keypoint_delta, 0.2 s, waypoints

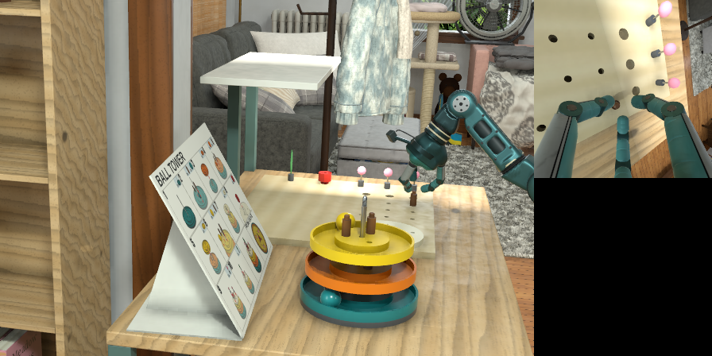R 383 512 1834, -7 85 52, 80 -27 54, 29, tips 0 -23 152, 20 11 153, -19 11 153. Base. Camera 585, 1 27 96, 100 -3 0

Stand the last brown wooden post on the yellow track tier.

R498505499499502499506498503t500500500i500500500m500499500 B500500500
